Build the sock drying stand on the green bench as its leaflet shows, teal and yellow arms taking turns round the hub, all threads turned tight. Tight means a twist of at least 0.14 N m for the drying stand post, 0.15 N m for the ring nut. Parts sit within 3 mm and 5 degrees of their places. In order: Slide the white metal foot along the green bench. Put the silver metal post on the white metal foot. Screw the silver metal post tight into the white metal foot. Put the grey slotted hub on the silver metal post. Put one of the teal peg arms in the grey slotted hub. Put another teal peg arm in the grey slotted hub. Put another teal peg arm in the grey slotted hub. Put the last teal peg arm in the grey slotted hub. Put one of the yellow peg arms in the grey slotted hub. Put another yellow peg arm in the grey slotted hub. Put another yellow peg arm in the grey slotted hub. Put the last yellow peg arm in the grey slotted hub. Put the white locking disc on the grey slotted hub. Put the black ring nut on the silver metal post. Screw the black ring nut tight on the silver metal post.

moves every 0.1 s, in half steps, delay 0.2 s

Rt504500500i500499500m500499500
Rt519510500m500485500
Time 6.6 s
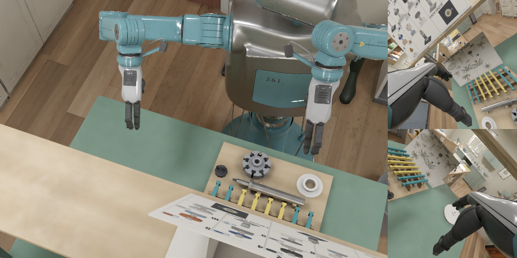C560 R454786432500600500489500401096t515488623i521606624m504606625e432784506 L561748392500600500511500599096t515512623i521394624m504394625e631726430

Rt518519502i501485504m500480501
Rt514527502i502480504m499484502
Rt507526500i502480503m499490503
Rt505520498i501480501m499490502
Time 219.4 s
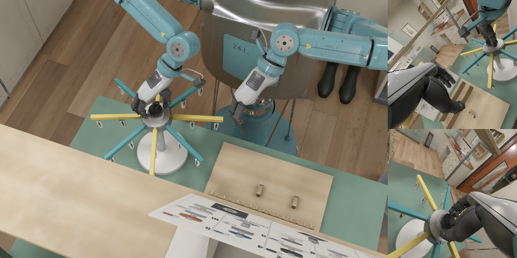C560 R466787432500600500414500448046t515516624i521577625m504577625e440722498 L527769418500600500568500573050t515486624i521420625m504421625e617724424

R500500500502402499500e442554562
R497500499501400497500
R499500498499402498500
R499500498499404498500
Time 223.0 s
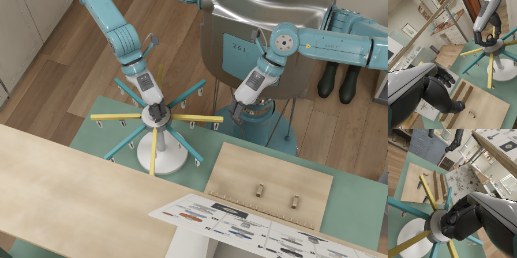C560 R466787432500600501541501409032t515523624i521570625m504569625e421740516 L527769419500600500568500573050t515486624i521420625m504421625e617724425

R500500500500600500500
R500500500501604502500e558436444
R500500500501598502500
R499500498499562503500
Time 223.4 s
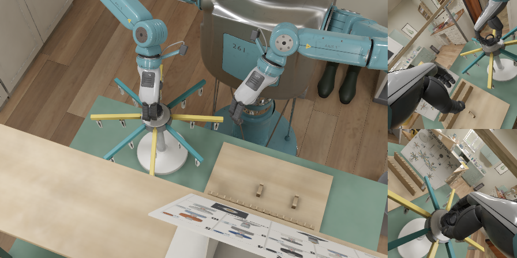C560 R466787432501600500473500404032t515523624i521570625m504569625e427729513 L527769418500600500568500573050t515486624i521420625m504421625e617724424

R499500498
hold
hold
R499500498502546499500e539480467
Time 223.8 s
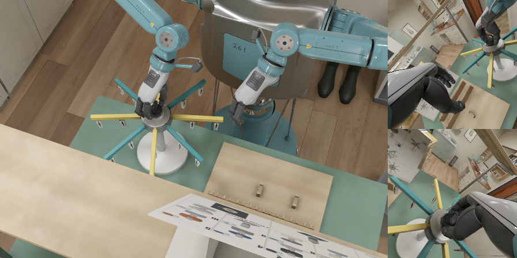C560 R466787432500600499433499426032t514523624i521570625m504569625e436722505 L527769418500600500568500573050t515486624i521420625m504421625e617724425

R499500498502590499500
R499500498503608501500e580474428
R500500500500610500500
R500500500500612500500
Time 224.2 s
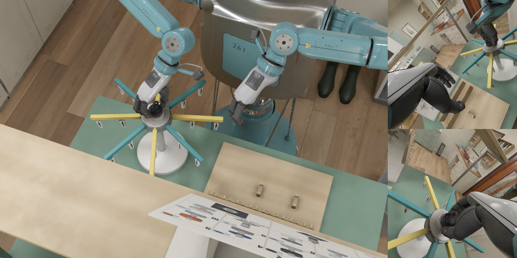C560 R466787432501600499413500451032t515522624i521570625m504568625e442718498 L527769419500600500568500573050t515486624i521420625m504421625e616724424

R500500500503608501500e557512441
R500500500503592501500
R500500500502572499500
R500500500500542500500
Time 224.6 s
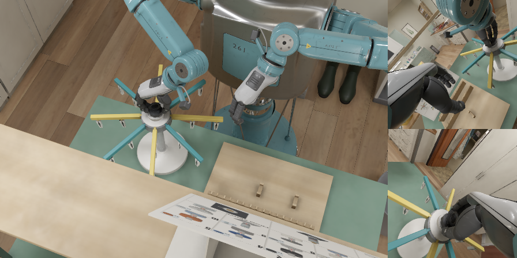C560 R466787432500600499407500536032t514522624i521570625m504568625e458719483 L527769418500600500568500573050t515486624i521420625m504421625e616724424

hold
hold
hold
R500500500502498499500t503515497i500491498m500497499
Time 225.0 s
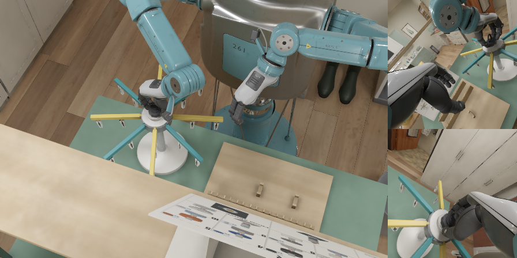C560 R466787432499600499419500558032t514522624i521570625m504568625e459720480 L527769418500600500568500573050t515486624i521420625m504421625e616724425

R500500500502494499500t501505499i500497499m500499499
R498500501502492499500t500499500i500501500m500501500
R498500501499486498500t500499500i500501500m500502500
R499500498499468498500t500499500i500502500m500502500
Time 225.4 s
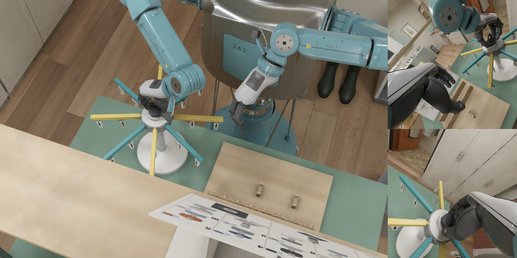C560 R466788432499600500417499556033t515522624i521571625m504569625e459720480 L527769418500600500568500573050t515486624i521420625m504421625e617724424

R500500500500448500500t500498500i500503500m500503500e486484525
R500500500500426500500t500495500i500506500m500507500
R500498500500408500500t500495500i500505500
R500500500500402500500
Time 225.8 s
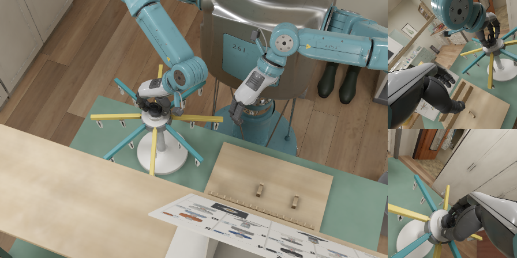C560 R466788432500600499405500530039t515519624i521573625m504571625e457719483 L527769418500600500568500573050t515486624i521420625m504421625e617724424

R500500500500400500500t501500500e439502561
R500500500500400500500
R500498500500400500500
R500500500500402500500e428538569
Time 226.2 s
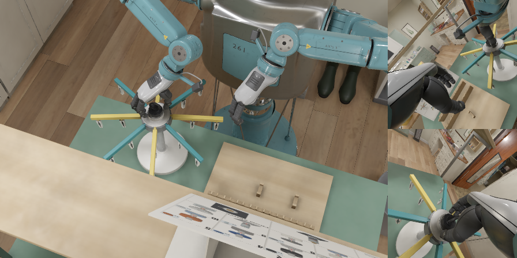C560 R466787432500600500409500459047t515515624i521577625m504577625e446718495 L527769418500600500568500573050t515486624i521420625m504421625e617724424

R500502500501402497500
R500500500501400497500e437556561
R500500500500400500500
R500500500500402500500
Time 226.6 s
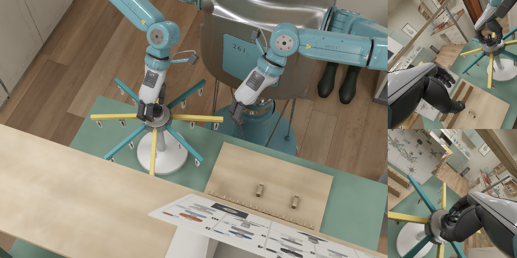C560 R466787432500600500460500408046t515516624i521578625m504577625e431725509 L527769418500600500568500573050t515486624i521420625m504421625e617724424

R499502498499404498500e465566515
R499500496499406498500e470576494
R497500499500406500500
R498502501502404499500
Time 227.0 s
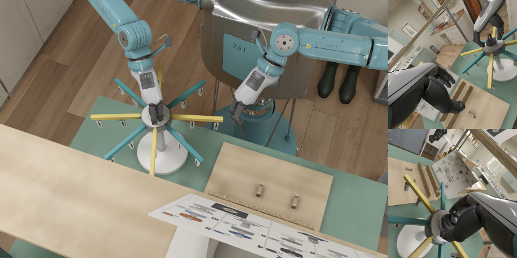C560 R466787432500600500531500405046t515516624i521578625m504577625e422738517 L527769418500600500568500573050t515486624i521420625m504421625e617724425

R502500499500400500500
R502500499500398500500
R502502499500398500500e527514424
R502502499500400500500
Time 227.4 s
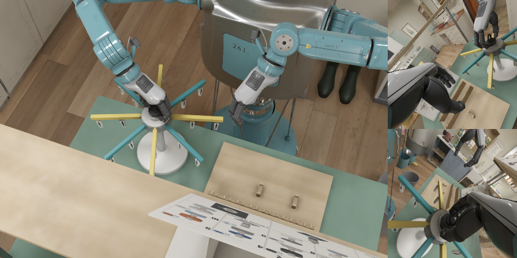C560 R466787432500600500586500449046t515516624i521578625m504577625e420749509 L527769418500600500568500573050t515486624i521420625m504421625e617724424

R502500499501400502500
R501500502501412502500e546498428
R500502500501430502500
R500500500501458502500
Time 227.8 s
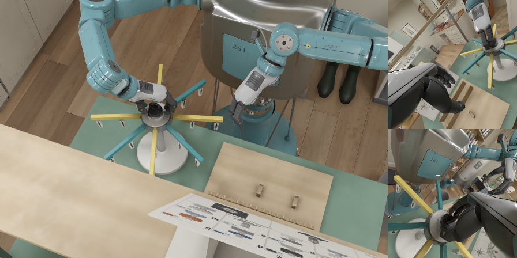C560 R467787432501600500598499519046t515516624i521578625m504577625e427752492 L527769418500600500568500573050t515486624i521420625m504421625e616724425

R500502500501484502500
hold
R498500501
Rt500502500i500498500m501499500
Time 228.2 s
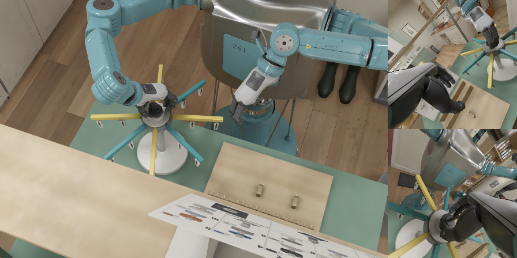C560 R467788432501600500590499544046t515516624i521578625m504577625e432752484 L527769418500600500568500573050t515486624i521420625m504421625e617724425

R500500500500502500500t500508500i500493500m501493500
R500500500500504500500t500505500i500495500m500495500
R500500500500508500500t500507499i500496499m500498499
R500500500500508500500t501512497i500494498m500498499
R500500500500510500500t502519496i500489498m500496499
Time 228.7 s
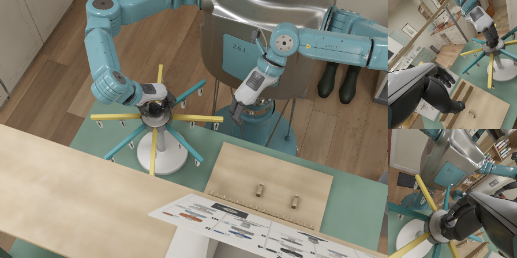C560 R466787432500600501591500542037t515520624i521572625m504572625e432752485 L527769418500600500568500573050t515486624i521420625m504421625e617724424

R503500501500516500500
R503498501500534500500t502518496i500488498m500495499
R501498502500556500500e467494550
R500500500500580500500t502519495i499488497
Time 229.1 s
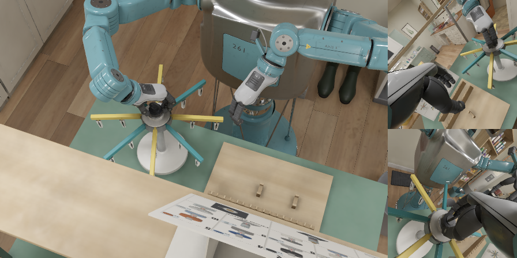C560 R466788432500600501595500531033t515523624i521571625m504570624e431752487 L527769418500600500568500573050t515486624i521420625m504421625e617724424

R500500500500598500500
R500500500500608500500e463486586
R500500500500610500500
R500500500499604498500
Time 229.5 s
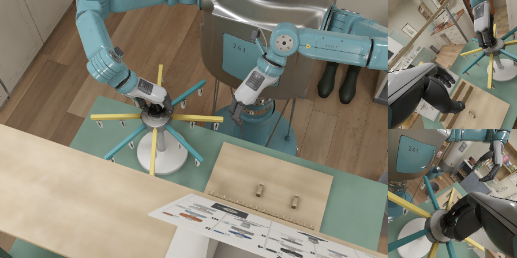C560 R466788432500600501595501470032t514523624i521571625m504570624e423751499 L527769419500600500568500573050t515486624i521420625m504421625e617724424

R502500499497598499500e497460555
R502500499499596498500
R502500499499594498500
R499500498500596500500t504519495
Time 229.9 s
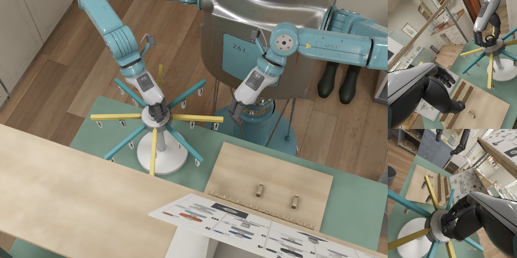C560 R466788432500600500549500413032t514523624i521571625m504570624e420745514 L527769419500600500568500573050t515486624i521420625m504421625e617724425

R499500498500600500500e533442475
R499500498500604500500
R499500498500608500500
R499500498501600502500e563444434
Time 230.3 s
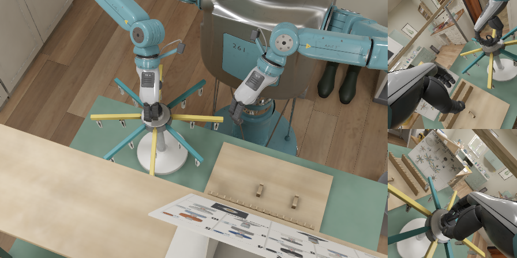C560 R466788432501600500480500402032t515523624i521571625m504570624e424735514 L527769419500600500568500573050t515486624i521420625m504421625e617724425

R499500498501562502500
hold
hold
hold
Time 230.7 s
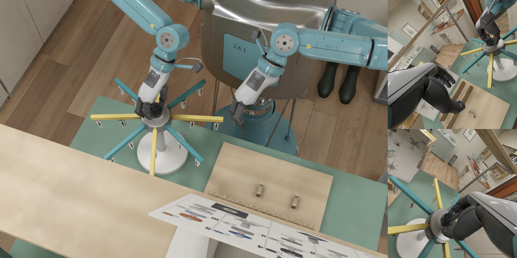C560 R466788432500600499431499428032t515523624i521571625m504570624e434724504 L527769418500600500568500573050t515486624i521420625m504421625e617724424

R499500498502546499500
R499500498502590499500e564472436
R499500498503608501500
R499500498503612501500
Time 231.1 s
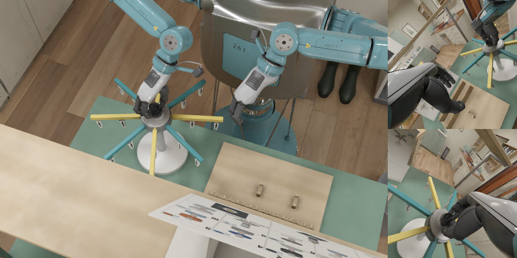C560 R466788432501600499417500444032t516523624i521571625m504569624e436723501 L527769419500600500568500573050t515486624i521420625m504421625e617724424

R499500498502612499500e569502432
R497500499503608501500
R500500500503592501500
R500500500502572499500
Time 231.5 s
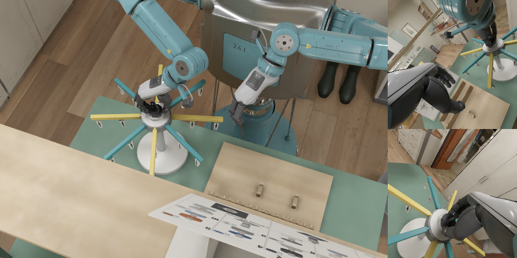C560 R466788432500600499402501521032t515523624i521570625m504569624e451720486 L527769418500600500568500573050t515486624i521420625m504421625e617724425

R498500501502542499500
hold
hold
hold
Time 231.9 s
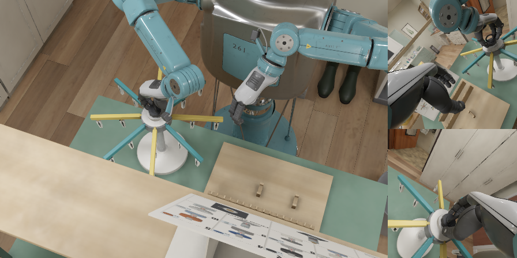C560 R466788432499600499420500560032t514523624i521570625m504569624e457723479 L527769418500600500568500573050t515486624i521420625m504421625e617724425

R498500501502498499500t503515497i500492498m500498499
R498500501502494499500t501505500i500497500m500499500
R498500501502492499500t500499500i500501500m500501500
R498500501502486499500t500499500m500502500
R500500500502466499500t500499500i500502500m500503500
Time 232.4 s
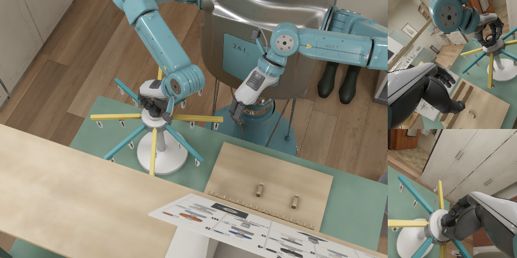C560 R466788432499600499418500557034t514521625i521571625m504570624e457723480 L527769418500600500568500573050t515486624i521420625m504421625e617724424

R503500501501444497500t500499500i500503500m500503500e484486525
R501500502501420497500t500497499i500505500m500504500
R500500500500402500500t501496500m500504501
R500500500500394500500m500504501e442496558
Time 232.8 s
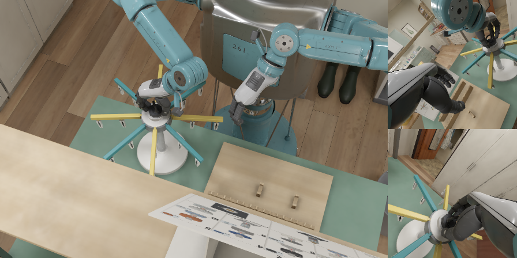C560 R466788432500600499405500530039t514519624i521573625m504573624e455722482 L527769418500600500568500573050t515486624i521420625m504421625e617724424

R500500500500394500500t501499500
R500500500500394500500i500501500
R500500500500394500500e425532575
R500500500501394497500
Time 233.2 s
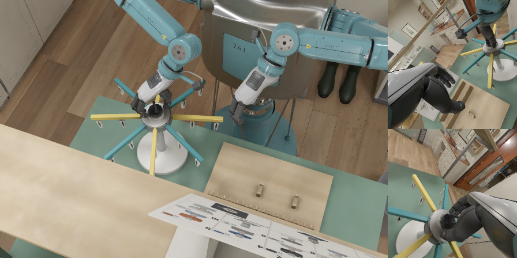C560 R466788432500600499411500455046t515516624i521577625m504577625e443721494 L527769418500600500568500573050t515486624i521420625m504421625e617724425

R502500499501394497500
R500500500499396498500e444556563
R497500499500398500500
R499500498499412498500
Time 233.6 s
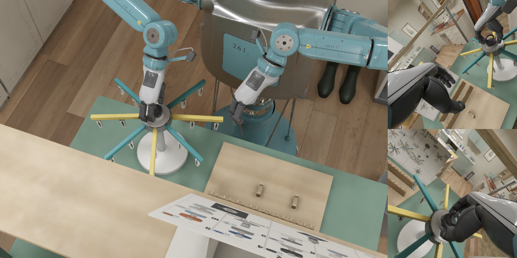C560 R466788432500600500470500405046t515516624i521577625m504577625e428730509 L527769418500600500568500573050t515486624i521420625m504421625e617724424

R499500498499430498500
R499500498499458498500
hold
hold
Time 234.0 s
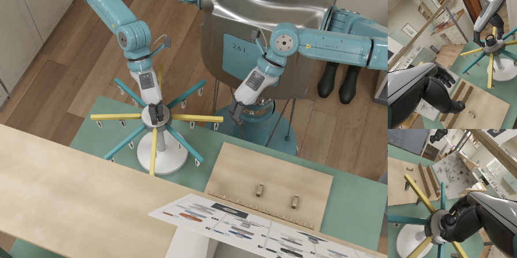C560 R466788432500600500528500404046t515516624i521577625m504577625e421740516 L527769418500600500568500573050t515486624i521420625m504421625e617724425

hold
R500500500500502500500t500502500i500498500m500498500
R500500500500506500500t500508500i500493500m500492500
R500500500500508500500t500504500i500495500m500496500
R500502500501508502500t500506500m500499500
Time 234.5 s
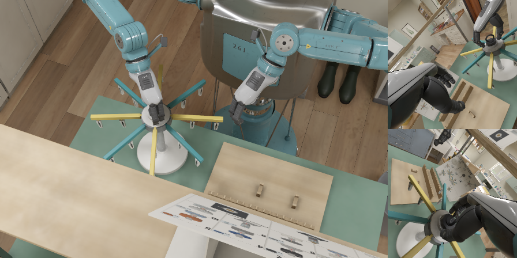C560 R466788431501600500530499405045t515516624i521577625m504577625e421741517 L527769418500600500568500573050t515486624i521420625m504421625e617724424

R500500500500510500500t501511498i500496499m500500499
R500500500500518500500t501516497i500493499m500497499
R499500498500538500500t501513498i500494499m500497499e511476496
R499500498500560500500t502513497i500493498
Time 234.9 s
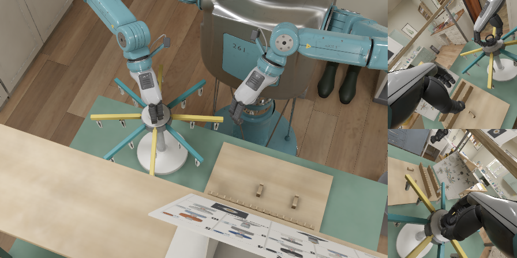C560 R466788432501600500522500403035t515522624i521572625m504572625e421740517 L527769418500600500568500573050t515486624i521420625m504421625e617724425

R499500498502582499500t502515496i500491498m500498499
R499502498500598500500t502516496e545442454
R499500498501604502500t502518496i499488498m501494499
R499500498501606502500e570442429
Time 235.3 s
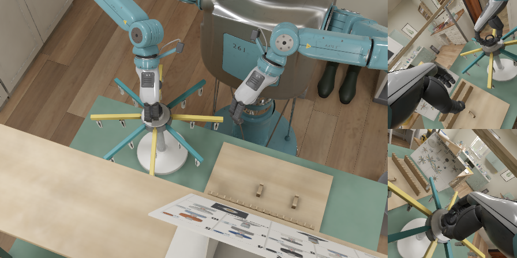C560 R466788432501600500483501401033t515523624i521571625m504571624e424734514 L527769419500600500568500573050t515486624i521420625m504421625e617724425

R499500498501606502500t503518496
R497500499499606503500
R498500501501606502500e574478430
R498500501501604502500
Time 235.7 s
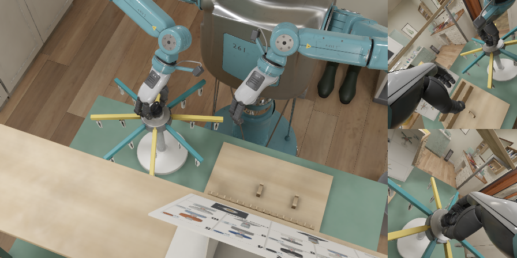C560 R466788432501600500414501448033t514523624i521570625m504570625e441721496 L527769418500600500568500573050t515486624i521420625m504421625e616724424

R500500500501590502500
R500500500500570500500
R498500501500540500500
hold
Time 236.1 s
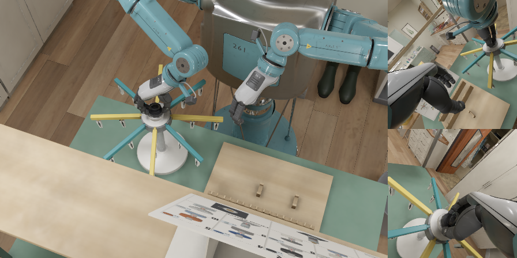C560 R466788432500600499400500509033t515523624i521570625m504570625e451720487 L527769418500600500568500573050t515486624i521420625m504421625e617724425

hold
R498500501500498500500t503515497i499491498m500497499
R498500501500494500500t501505499i500497499m500499499
R498500501500490500500t500499500i500501500m500501500
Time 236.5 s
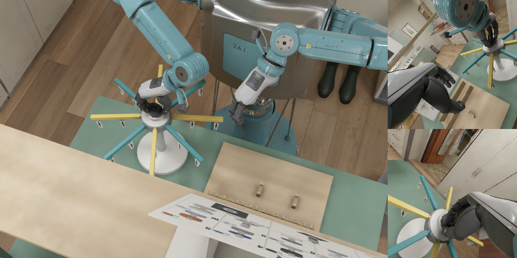C560 R466788432500600499403500526033t515523624i521570625m504570625e453721484 L527769418500600500568500573050t515486624i521420625m504421625e617724424

R500500500500484500500m500502500e500494506
R499500498500466500500t499499500i500502500m500502500
R499500498500444500500t499498500i500503500m500503500
R498502501500422500500t499496500i500505500m500505500
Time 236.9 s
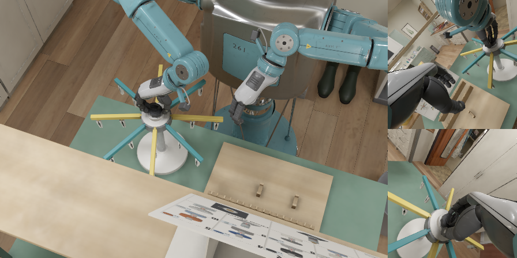C560 R466788432500600499402500519036t515520624i522572625m504571625e452721485 L527769418500600500568500573050t515486624i521420625m504421625e617724424

R498500501500404500500t500496500e441504560
R500500500500396500500m500504501
R502500499499394498500t501499500
R502500499499394498500e425544575
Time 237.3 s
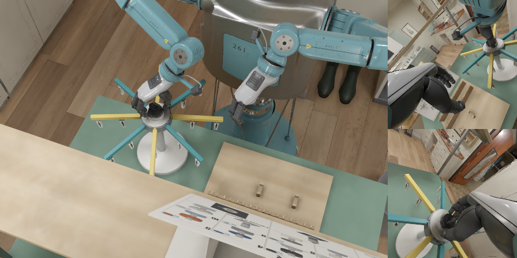C560 R466788432500600500406500466044t514517624i522576625m504575625e444721494 L527769418500600500568500573050t515486624i521420625m504421625e617724424

R500500500500394500500
R500500500500396500500
R500500500499400498500e455556551
R499500498499414498500
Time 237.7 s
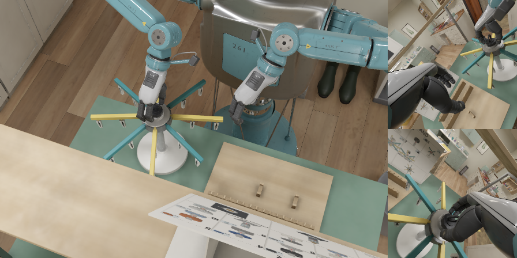C560 R466788432500600500458500409046t515516624i521577625m504577626e429729509 L527769418500600500568500573050t515486624i521420625m504421625e617724425

R499500498499430498500
R499500498501458497500
hold
R500500500500498500500
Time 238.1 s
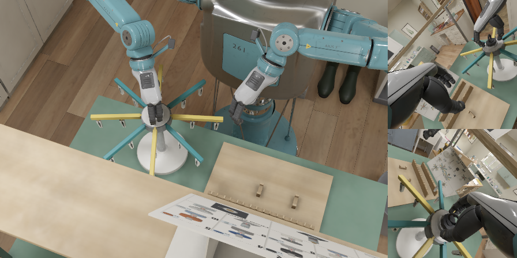C560 R466788432500600500521500402046t515516624i521577625m504577626e421739516 L527769418500600500568500573050t515486624i521420625m504421625e617724424

hold
Rt500503500i500498500m500497500
R500500500500502500500t500508500i500493500m500492500
R500500500500506500500t500502500i500498500m500498500
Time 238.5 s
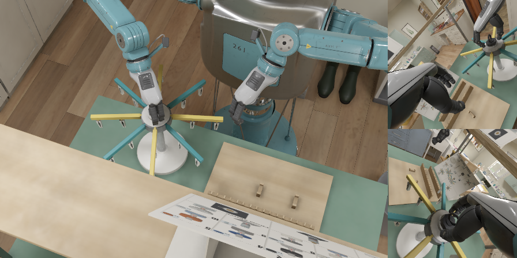C560 R466788431501600500528500404046t515516624i521577625m504577626e421740517 L527769418500600500568500573050t515486624i521420625m504421625e617724424

R500500500500508500500t500508499i499496499m500498499
R500500500500508500500t501513497i499493498m500498498
R500500500500510500500t502520496i499489498m500494498
R499500498500514500500t501515497i500492499m500496499
